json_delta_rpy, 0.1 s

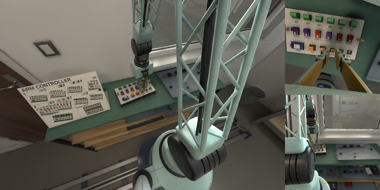R 505 38 907, -1 -1 -100, 15 -99 1, 21. Base. Camera 49 188 1495, 55 -18 -82, -31 -95 0

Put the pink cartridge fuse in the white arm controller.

{"arm": {"position": {"x": 0.3, "y": -14.8, "z": 17.8}, "rotation": {"roll": 0.0, "pitch": -0.1, "yaw": -0.2}, "grip": 0.15}}
